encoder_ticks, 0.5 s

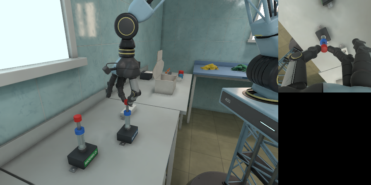R joints 4 21 1 115 -3 43 51, 633 -42 193, 2 -3 -100, 61 -79 3, 17, tips 0 -23 174, 30 95 176, 0 18 177, -30 95 176. Torso joints 498. Camera 620 523 440, -6 -93 -36, -100 6 1
2098,2283,2059,3358,2019,2538,2624,17,0,-23,174,30,95,176,0,18,177,-30,95,176,498

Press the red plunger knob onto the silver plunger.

2096,2280,2056,3356,2024,2544,2636,25,0,-29,174,30,97,175,0,24,177,-30,97,175,498
